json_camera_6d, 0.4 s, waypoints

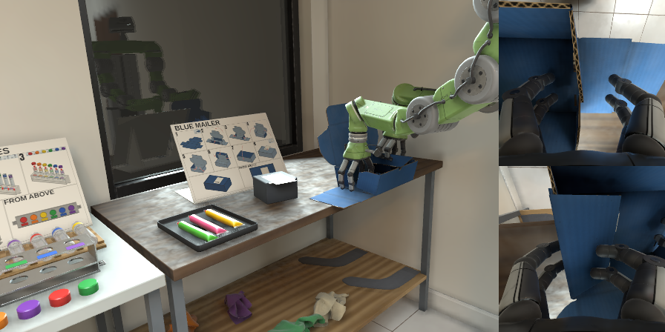R 538 -16 1434, -14 97 20, -78 1 -63, 45, tips 18 -35 146, 18 26 125, -18 19 125, -18 -34 146. L 370 60 1293, 3 97 26, -78 19 -60, 80, tips 18 48 146, 18 -48 146, -18 -47 147, -18 48 147. Base. Camera 426, -7 -97 -24
{"right": {"position": [0.538, -0.016, 1.434], "rotation": [0.608, 0.243, -0.755, -0.780, 0.011, -0.625], "gripper": 0.045, "thumb": [0.018, -0.035, 0.146], "index": [0.018, 0.026, 0.125], "middle": [-0.018, 0.019, 0.125], "ring": [-0.018, -0.034, 0.146]}, "left": {"position": [0.370, 0.060, 1.293], "rotation": [0.629, 0.179, -0.756, -0.777, 0.188, -0.601], "gripper": 0.080, "thumb": [0.018, 0.048, 0.146], "index": [0.018, -0.048, 0.146], "middle": [-0.018, -0.047, 0.147], "ring": [-0.018, 0.048, 0.147]}, "base": [0.000, 0.000, 0.000]}

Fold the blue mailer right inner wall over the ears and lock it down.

{"right": {"position": [0.539, -0.005, 1.433], "rotation": [0.614, 0.236, -0.753, -0.778, 0.021, -0.628], "gripper": 0.000, "thumb": [0.019, -0.005, 0.122], "index": [0.018, -0.011, 0.112], "middle": [-0.018, -0.012, 0.113], "ring": [-0.018, 0.008, 0.107]}, "left": {"position": [0.370, 0.061, 1.294], "rotation": [0.630, 0.177, -0.756, -0.775, 0.191, -0.602], "gripper": 0.023, "thumb": [0.018, 0.010, 0.145], "index": [0.018, -0.023, 0.145], "middle": [-0.018, -0.022, 0.146], "ring": [-0.018, 0.021, 0.146]}, "base": [0.001, -0.001, 0.000]}
